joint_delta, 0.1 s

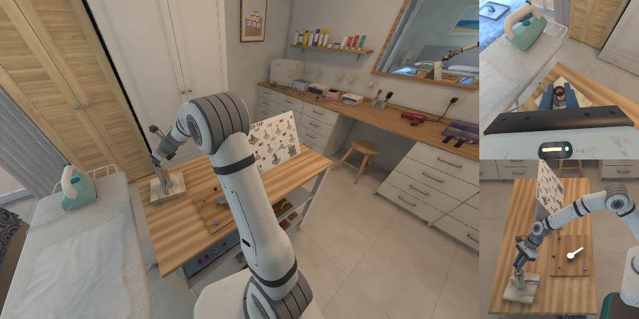R joints -17 28 97 60 29 97, 679 282 208, 43 57 -70, 79 -61 -1, 20. Torso joints 501. Base. Camera 4 121 683, 72 -27 -64, -35 -94 0

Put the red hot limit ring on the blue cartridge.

R502504505518498479480
